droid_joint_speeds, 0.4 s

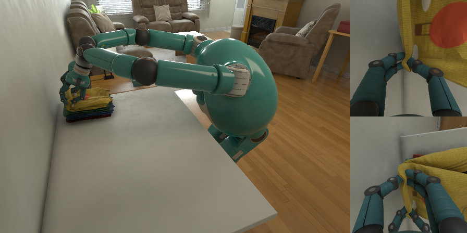R joints 126 40 -85 54 -92 65 32, 766 -76 104, 49 11 -86, -85 -17 -51, 1, tips 0 -19 144, 12 0 145, -12 0 146. L joints 127 33 -85 55 -102 75 -118, 744 46 103, 50 7 -86, -85 -15 -51, 1, tips 0 4 144, 12 -14 147, -12 -14 146. Torso joints 366. Base. Camera 426 900 555, -14 -82 -56, -99 17 0

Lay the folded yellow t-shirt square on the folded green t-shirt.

[0.00, 0.00, 0.00, 0.00, 0.00, 0.00, 0.00, 0.91, 0.000, -0.052, 0.023, 0.000, 0.076, 0.020, 0.000, 0.079, 0.020, 0.00, 0.00, 0.00, 0.00, 0.00, 0.00, 0.00, 0.90, 0.000, 0.087, 0.032, 0.000, -0.058, 0.018, 0.000, -0.056, 0.018, 0.000, 0.000, 0.000, 0.000]
